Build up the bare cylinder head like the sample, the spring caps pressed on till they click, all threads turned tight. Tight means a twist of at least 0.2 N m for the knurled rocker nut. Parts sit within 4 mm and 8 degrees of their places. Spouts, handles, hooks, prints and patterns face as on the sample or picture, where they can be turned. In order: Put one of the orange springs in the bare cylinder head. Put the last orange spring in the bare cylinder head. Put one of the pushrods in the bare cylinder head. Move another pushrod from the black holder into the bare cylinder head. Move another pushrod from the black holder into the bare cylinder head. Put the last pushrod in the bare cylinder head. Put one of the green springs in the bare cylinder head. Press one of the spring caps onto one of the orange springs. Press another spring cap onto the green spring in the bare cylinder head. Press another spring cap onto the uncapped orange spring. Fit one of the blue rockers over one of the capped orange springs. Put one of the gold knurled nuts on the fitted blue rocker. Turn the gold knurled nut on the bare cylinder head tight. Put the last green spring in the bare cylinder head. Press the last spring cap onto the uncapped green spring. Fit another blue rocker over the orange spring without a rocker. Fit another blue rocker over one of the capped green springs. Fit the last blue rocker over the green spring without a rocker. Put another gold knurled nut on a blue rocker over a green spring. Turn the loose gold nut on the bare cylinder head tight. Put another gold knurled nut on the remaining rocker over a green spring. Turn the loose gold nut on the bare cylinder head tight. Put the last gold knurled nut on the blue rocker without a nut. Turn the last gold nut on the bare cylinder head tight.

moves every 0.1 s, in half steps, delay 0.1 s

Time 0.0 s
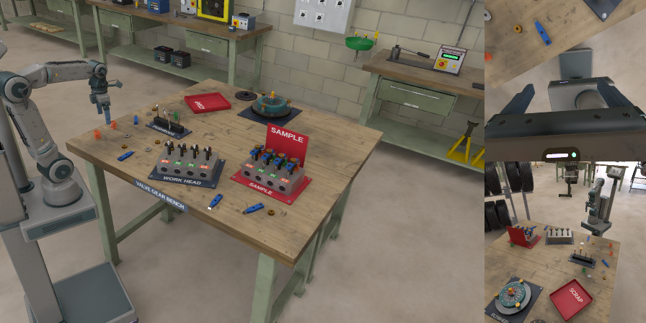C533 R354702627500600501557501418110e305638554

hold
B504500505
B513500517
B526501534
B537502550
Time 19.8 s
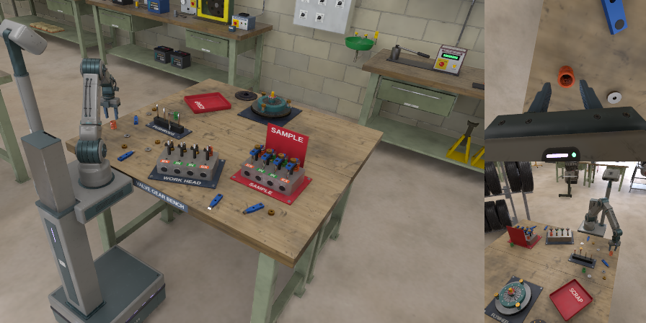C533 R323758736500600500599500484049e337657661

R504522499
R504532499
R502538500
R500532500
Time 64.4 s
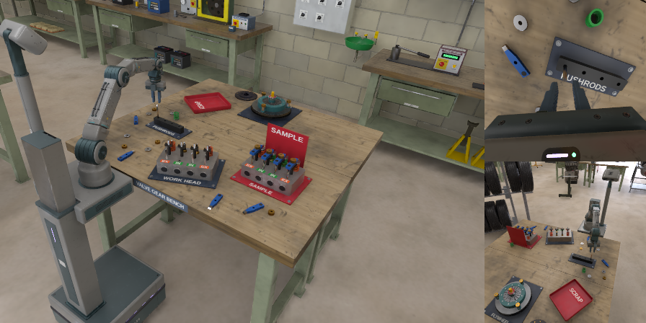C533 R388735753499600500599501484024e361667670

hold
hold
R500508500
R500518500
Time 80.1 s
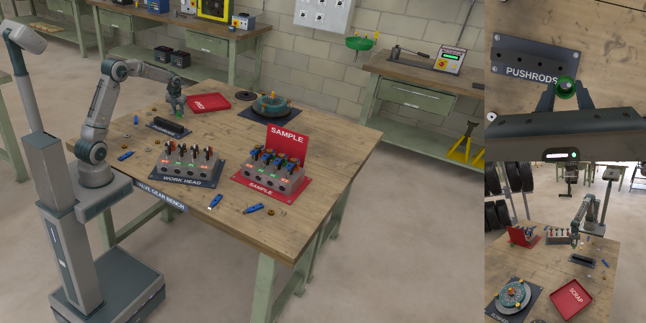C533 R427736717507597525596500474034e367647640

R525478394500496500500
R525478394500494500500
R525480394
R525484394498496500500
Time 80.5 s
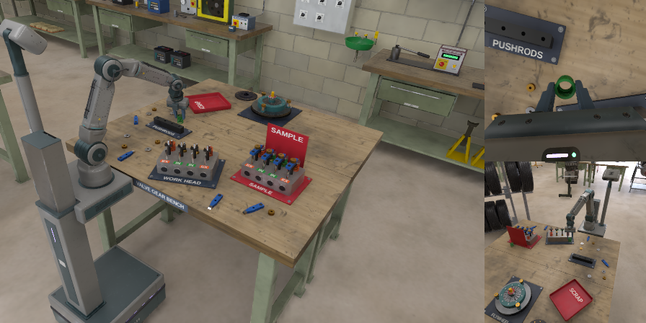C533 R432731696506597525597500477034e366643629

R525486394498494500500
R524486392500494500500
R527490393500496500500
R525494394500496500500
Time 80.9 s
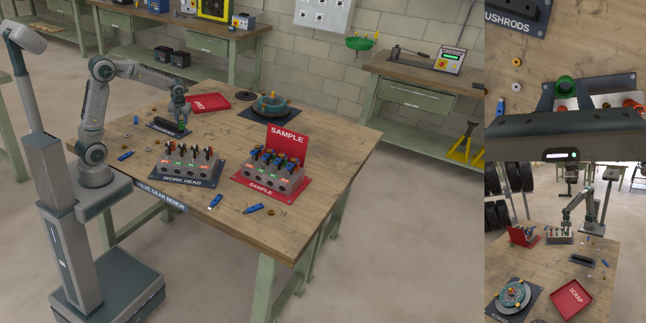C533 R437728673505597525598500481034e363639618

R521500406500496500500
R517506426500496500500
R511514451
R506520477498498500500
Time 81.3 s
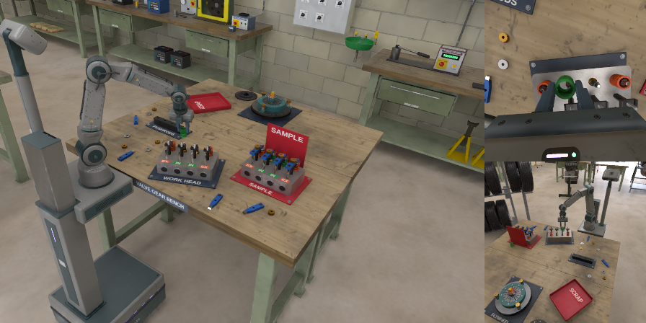C533 R442728651505596526599500484034e362638612

R502518491
hold
hold
hold
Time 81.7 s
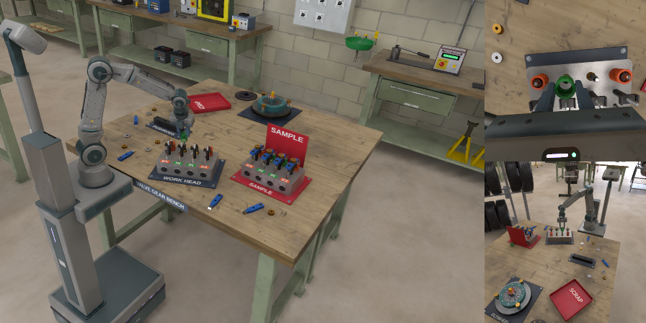C533 R443731649504597525599500484034e363639613

R500512502
R502524502
R502534502
R500538500
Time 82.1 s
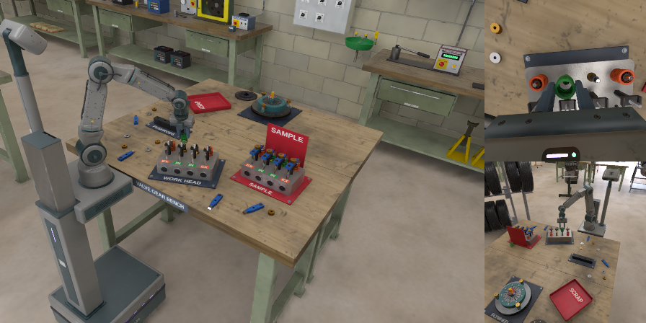C533 R443734649504597525599500484034e364639614

R498540498
R500536500
R500530500
R500524500
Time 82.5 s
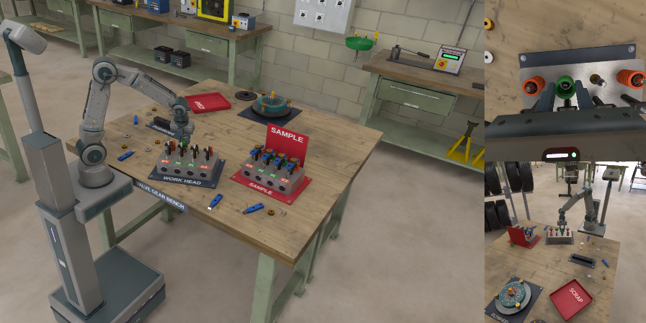C533 R443743649504597525599500484034e369641616

R500520500
R500516500
R498514500
R498512500
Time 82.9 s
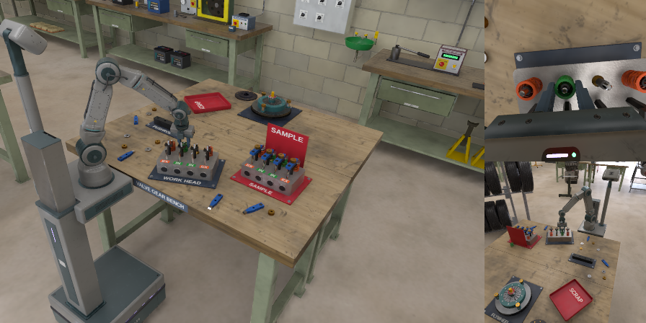C533 R443747649504597525599500484034e370641617

R500506500
hold
hold
R500500500
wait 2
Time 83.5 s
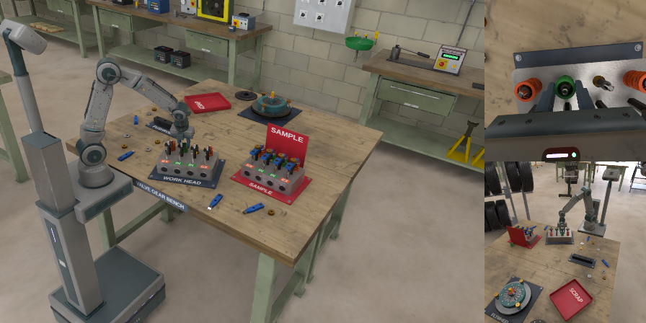C533 R443748649504597525599500484034e371641617

hold
R500500500500500500510
R500500500500500500508
hold
hold
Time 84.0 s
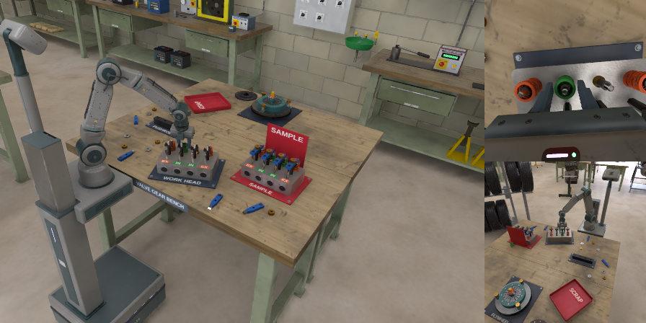C533 R443748649504597525599500484042e371641617

R500494500
R500480500
R500464500498500500500
R500456498490500502500
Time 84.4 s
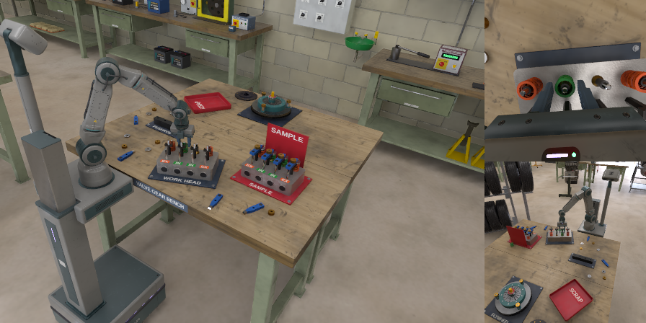C533 R443745649504597525599500484042e370641617

R496456499484500503500
R481468508484500503500
R463480519484500503507
R440488538482500503500
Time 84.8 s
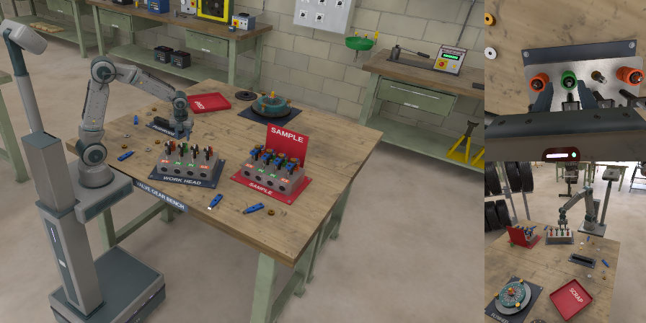C533 R440737650503599515599500484044e365640616

R422496549482500503500
R415502555482500503500
R415506555486500503500
R415510559492500501500
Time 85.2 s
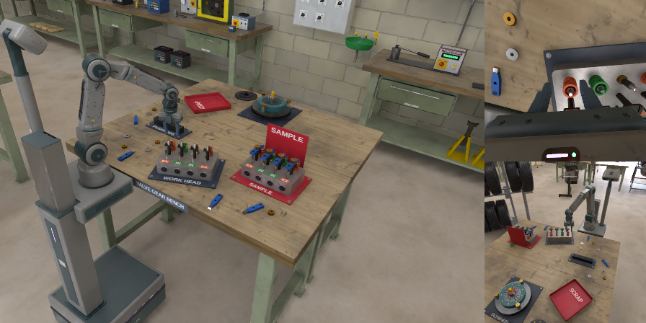C533 R423736661500600502599500484049e359638616

R413512559
R413514559
R415516559
R415518559
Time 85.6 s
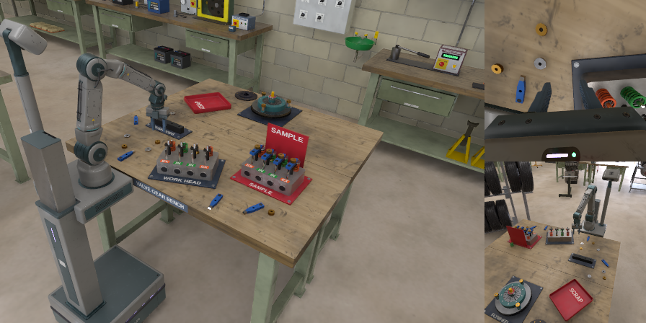C533 R404739674500600500599500484049e354638617

R416518561
R415520559
R417524558
R417526558
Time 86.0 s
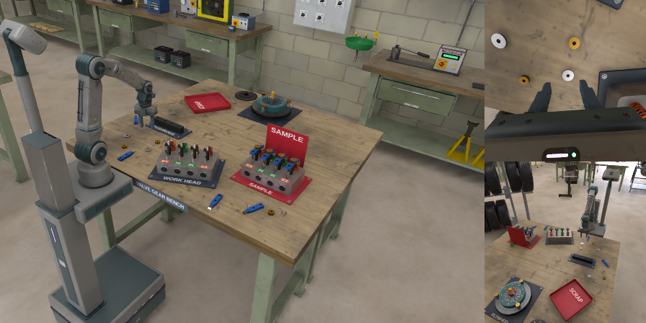C533 R383744689500600500599500484049e352638622

R417526558
R417530558502500500500
R419534556
R421538556
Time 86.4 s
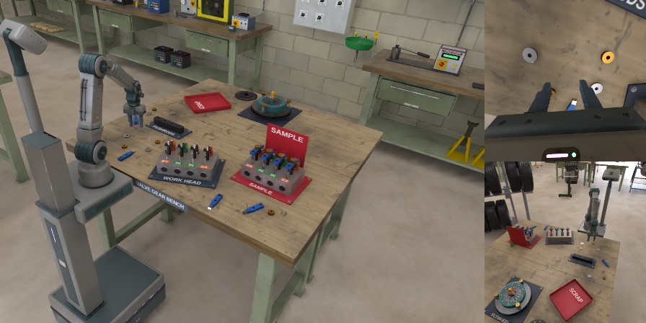C533 R367750700500600500599500484049e351640629

R426542553
R437548544500500500500
R453548531
R475538517
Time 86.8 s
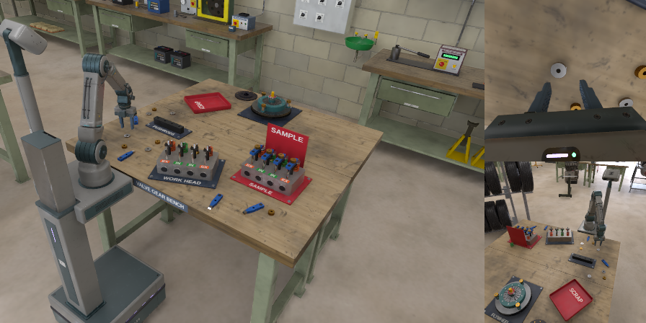C533 R351761711500600499599500484049e348646644

R491524508
R498512500
hold
hold
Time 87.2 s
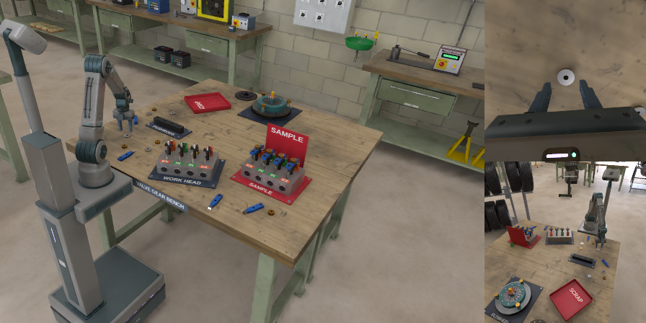C533 R350764712500600500599500484049e348647647

hold
R502510502
R503522504
R503532504
R502536502
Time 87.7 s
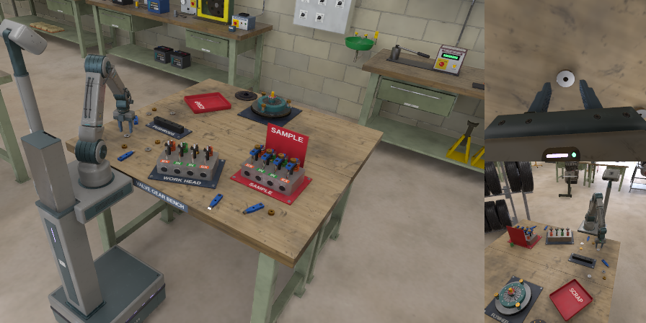C533 R350767712500600500599500484049e348648648

R502530500
R500520500
R500510500
hold
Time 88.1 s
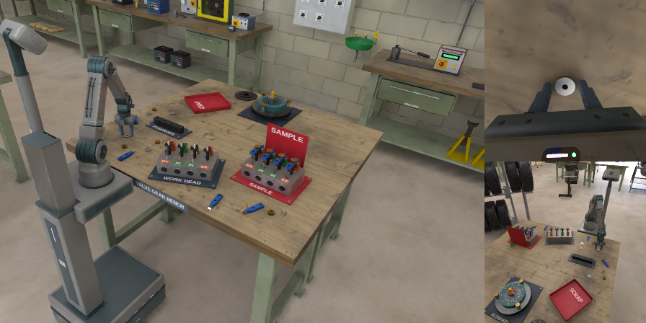C533 R350774712500600500599500484049e349651653

hold
hold
R500498500500500500474
hold
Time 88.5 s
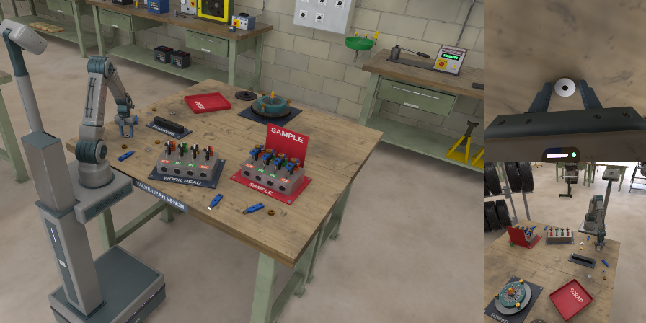C533 R350774712500600500599500484043e349651653

R500500500
hold
R500490498
R502472498
R513456493
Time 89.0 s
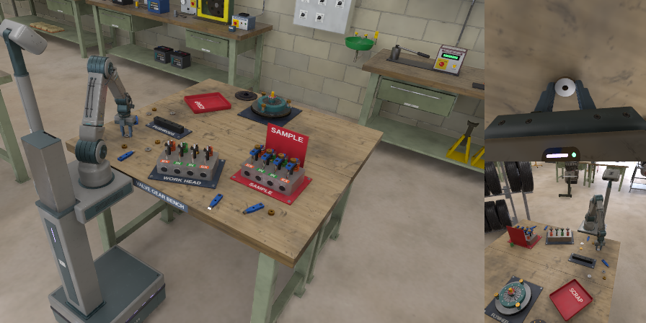C533 R350773712500600500599500484035e349650652

R534444484
R555442469
R573444458
R585450453
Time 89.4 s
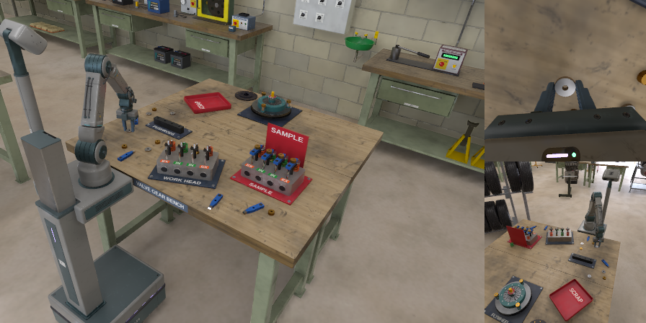C533 R357762709500600500599500484035e350645643

R588456451
R590462448
R592466448
R592470450
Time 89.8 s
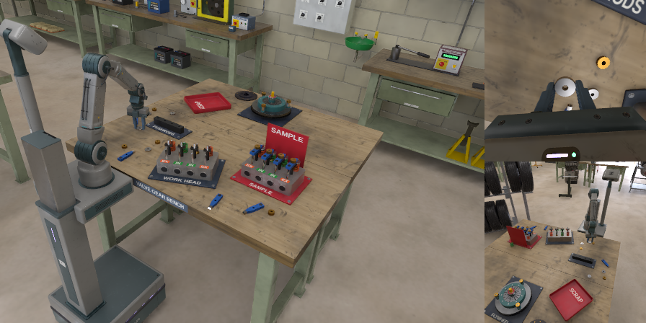C533 R379751697500600500599500484035e354640629

R594470450
R594472450
R594474448500500500500
R594476448
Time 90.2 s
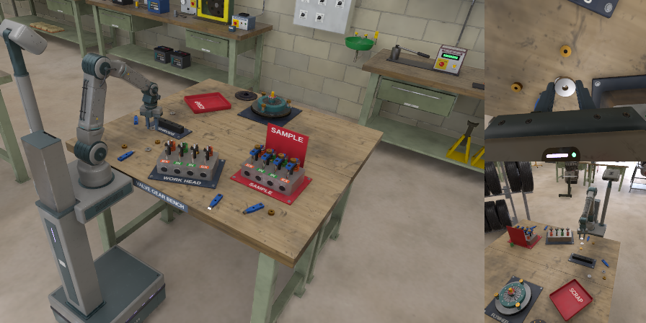C533 R399744686500600500599500484035e357639624

R594478448
R596478447
R596480449
R596482447
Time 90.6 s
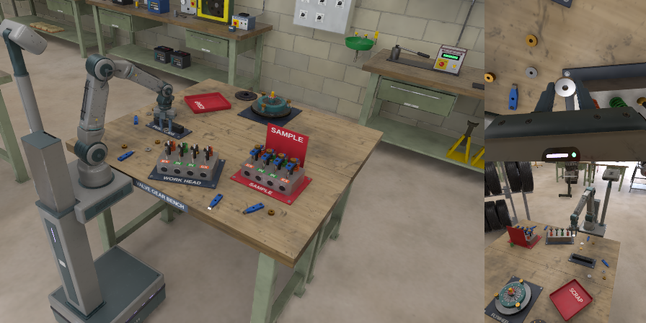C533 R418740675500600500599500484035e361640622

R596484447
R596484447500500500500
R596484447
R596486447
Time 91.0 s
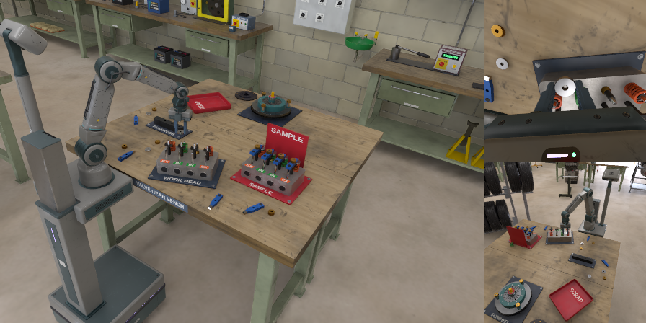C533 R439736664500600500599500484035e370642623

R596490447
R596492447
R596496447
R585502453
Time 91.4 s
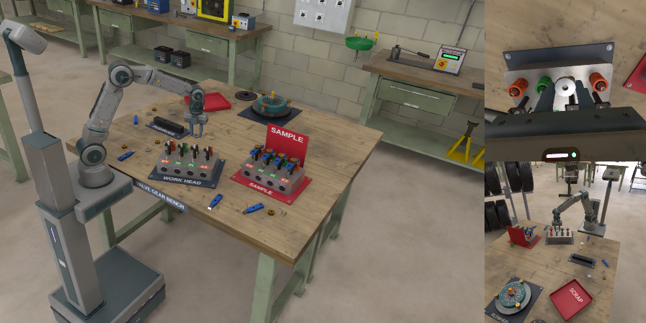C533 R460734652500600500599500484035e382647624

R566508463
R542514476
R521518490
R506516497
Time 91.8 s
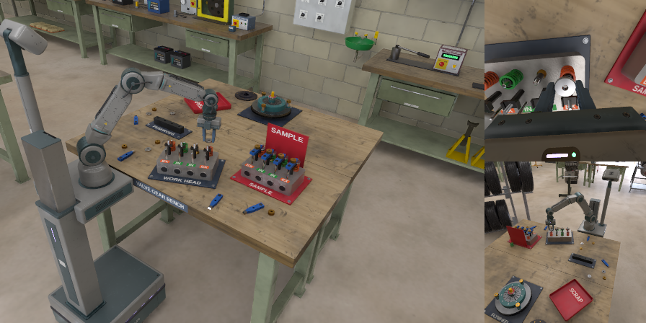C533 R475735644500600500599500484035e393653624

R500508500
hold
hold
R498506500
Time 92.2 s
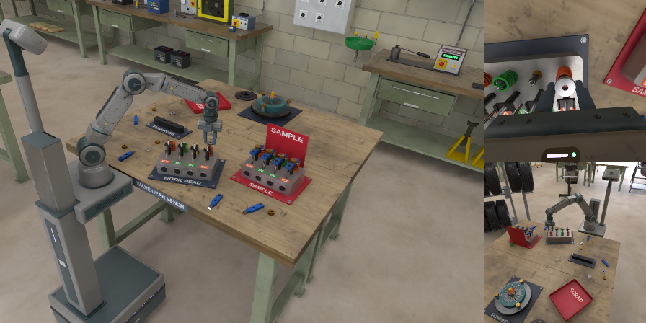C533 R476737644500600500599500484035e394654625

R498512500
R498514500
R500514500
R500508500
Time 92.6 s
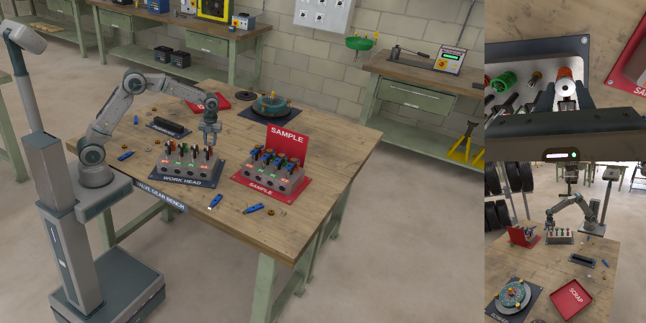C533 R476740644500600500599500484035e394654625

hold
hold
R500510500e501504508
R500518500e504506509
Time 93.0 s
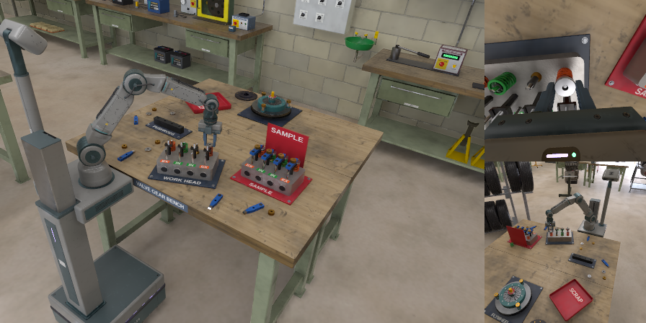C533 R476741644500600500599500484035e395655625

R500520500
R500518500
R500518500
R500524500
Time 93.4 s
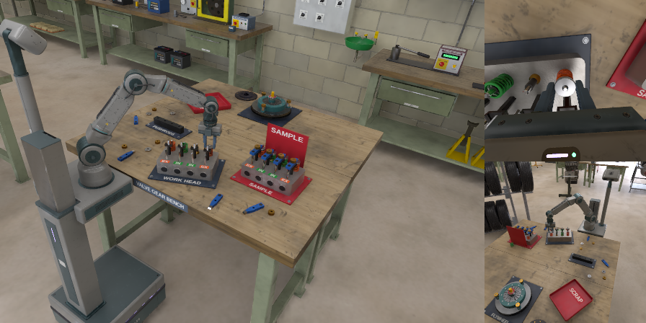C533 R476744644501600500599499484035e395655626

R500526500
R500528500
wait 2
R500520500
R500512500
R500506500
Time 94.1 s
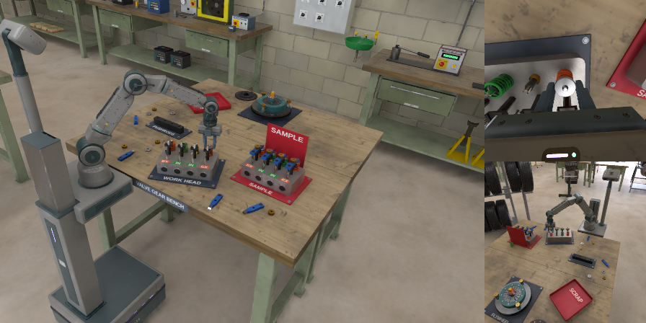C533 R476744644501600500599499484035e395655626

R500502500
hold
hold
R500502500500500502510
R500502500500500502507
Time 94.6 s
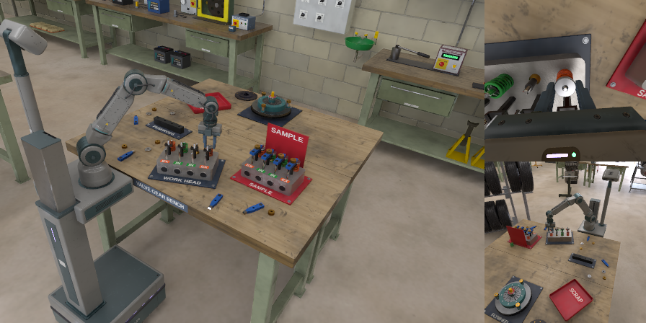C533 R476744644501600500599499484035e395655626

hold
hold
R500490500
R500474500
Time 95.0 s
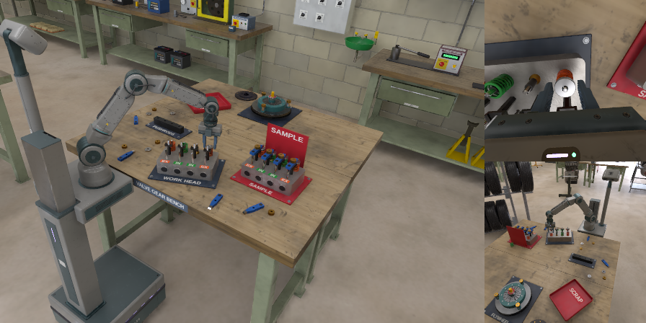C533 R476744644500600500599500484042e395656626

R497466505
R490470512
R477478531
R459484554
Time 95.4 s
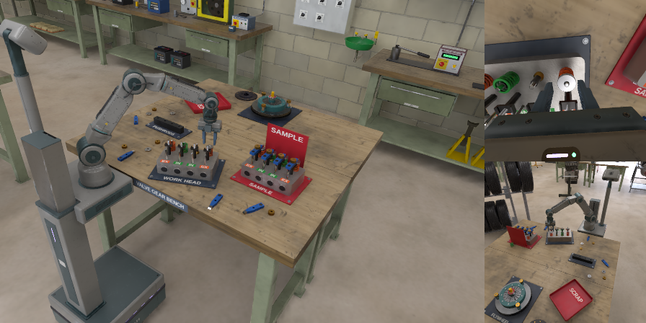C533 R475738645500600500599500484042e393654626

R443490576500500500506
R435496586
R433500588502498500500
R433502588504498499500
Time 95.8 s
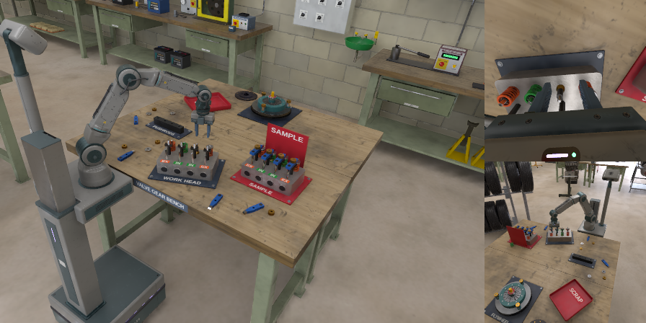C533 R464735660500600500599500484048e386651629

R431506588504500499500
R431506588504500499500
R433508588504500499500
R433510588504498499500
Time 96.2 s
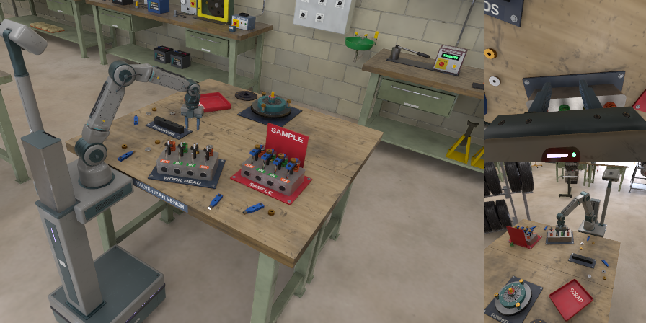C533 R449736679501600503599500485048e378648633

R433510590504498499500
R433510590506500499500
R431510588506500501500
R433512588506500501500
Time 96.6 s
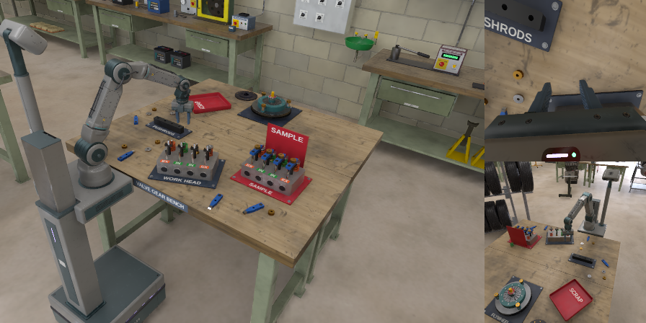C533 R434739699501600506599499486048e373649639

R433512590506498499500
R433514588506498499500
R433514588506500499500
R433514590506500499500
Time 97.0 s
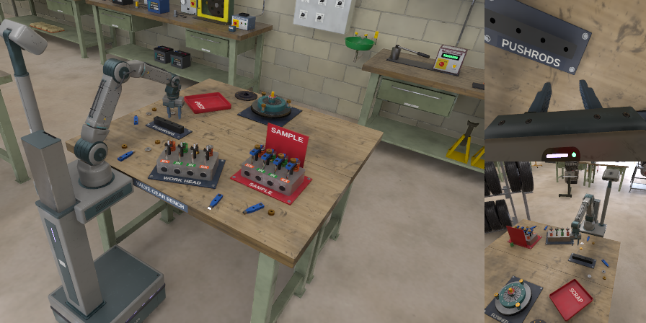C533 R419741718502599510599500486048e370651646

R433516588506500499500
R433518588506498499500e477524549
R435518588
R435520588504500499500
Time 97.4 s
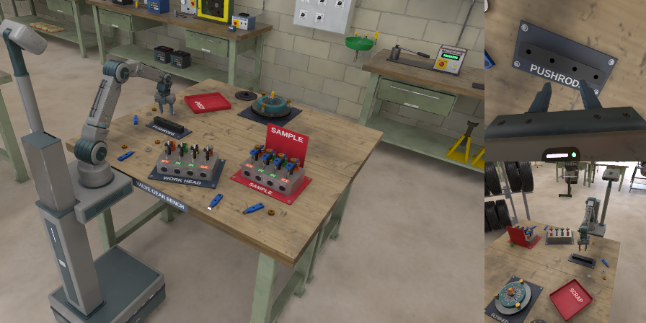C533 R404745738502599514599500487048e365656656

R435522588506500499500
R433520588
R433522586504498499500
R435526586
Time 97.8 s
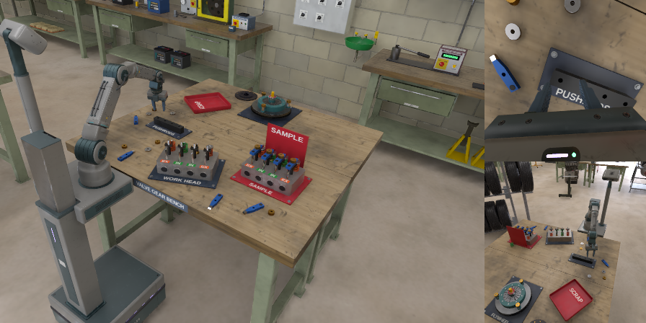C533 R387750759503599517599500487048e359667671

R437530585
R437534585502500500500
R439538579
R448542569
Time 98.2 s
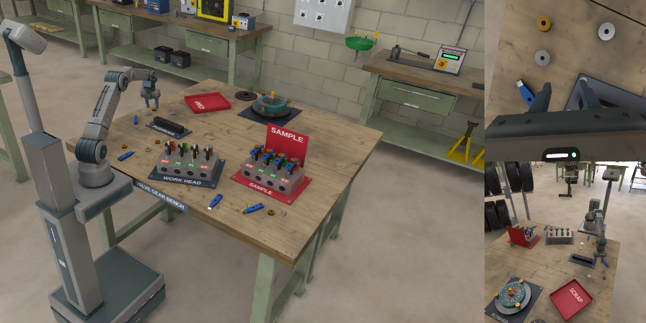C533 R374756776503598518599500488048e355679681

R463540552
R479536528
R490522512
R498508502
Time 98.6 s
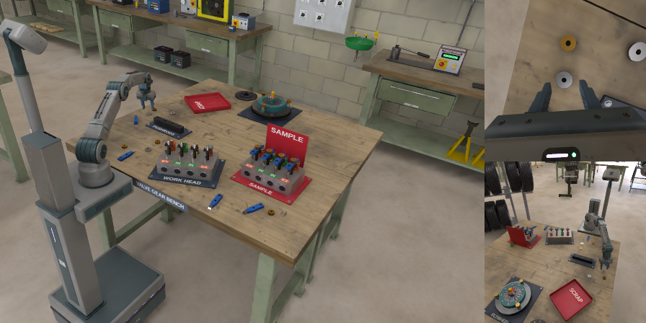C533 R366764787503598518599499488048e352695690

hold
hold
hold
R500500500
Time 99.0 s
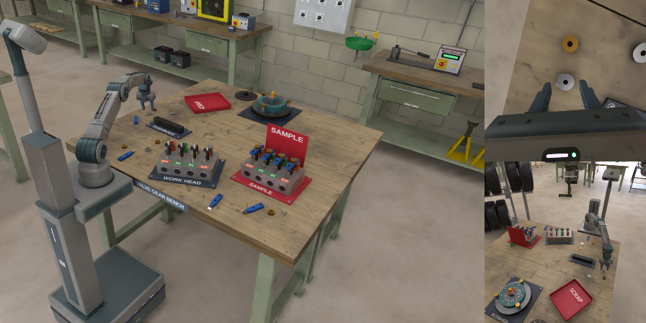C533 R365765787503598518599500488048e352696690

R500502500
R500518500
R502532500
R502536500
R502530500
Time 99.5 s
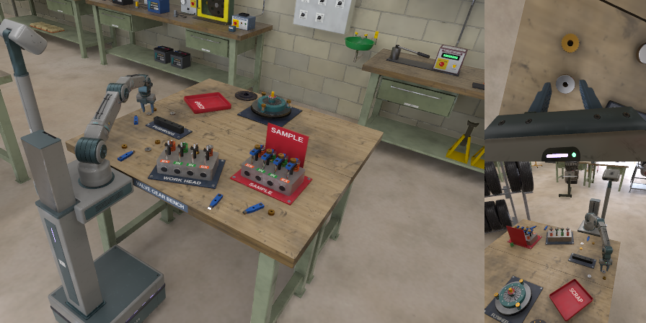C533 R366770787503598518599500488048e352697691

R500518498
hold
hold
hold
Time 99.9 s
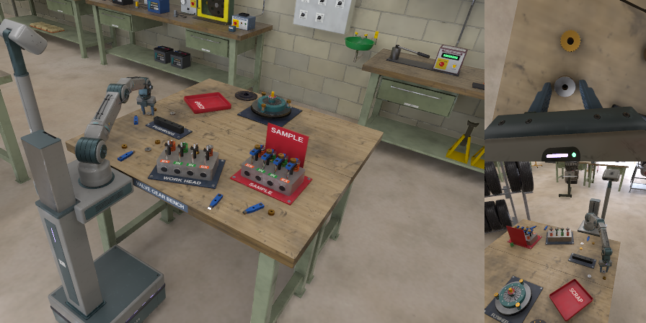C533 R366773787503598518599500488048e352699691

R500500500500500500474
hold
hold
hold
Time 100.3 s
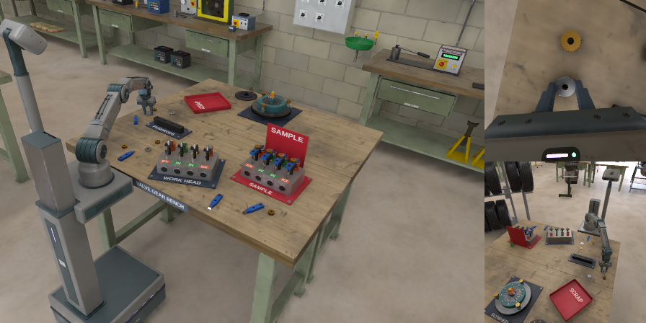C533 R365773787503598518599500488034e352699691

R500496500
R502482500
R504466497
R510454480
R521448461
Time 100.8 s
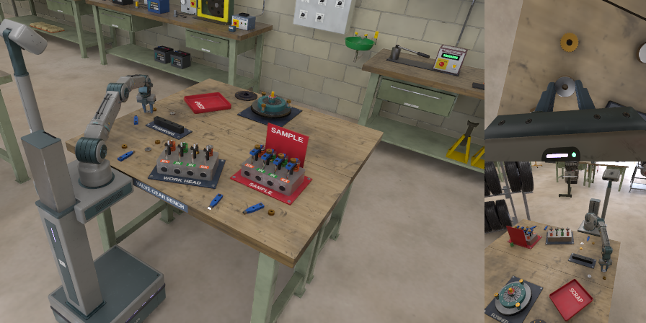C533 R366767786503598518599500488034e352694689

R533444439
R540448423
R545454414
R547460414
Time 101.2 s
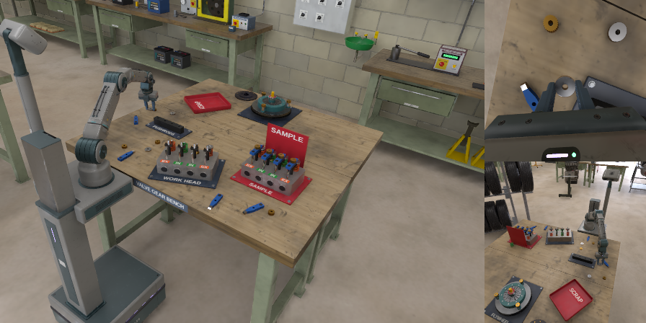C533 R375756770503598519599500488034e355674677

R548466412
R548468412500502500500
R550470409
R550472409
